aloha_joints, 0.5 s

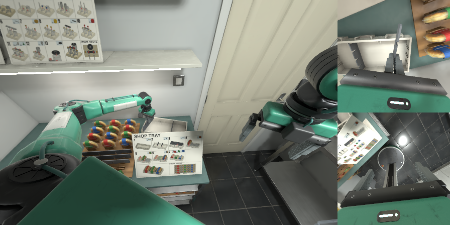R joints 108 41 -81 126 -66 98 -92, 403 -131 525, 0 0 -100, 0 -100 0, 110. L joints 57 59 -73 86 74 -78 28, 596 438 163, -1 0 -100, -2 100 0, 3. Torso joints 872. Base. Head 26 43. Camera 130 38 808, 65 32 -68, 44 -90 0
[1.001, 1.024, -1.269, 1.506, 1.293, -1.367, 0.490, 0.03, 1.890, 0.713, -1.415, 2.204, -1.158, 1.714, -1.601, 1.00, 0.872, 0.000, 0.000, 0.000, 0.455, 0.750]

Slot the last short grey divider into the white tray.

[1.027, 0.803, -1.284, 1.228, 1.253, -1.341, 0.662, 0.00, 1.891, 0.713, -1.414, 2.207, -1.156, 1.713, -1.597, 1.00, 0.872, 0.000, 0.000, 0.000, 0.453, 0.749]
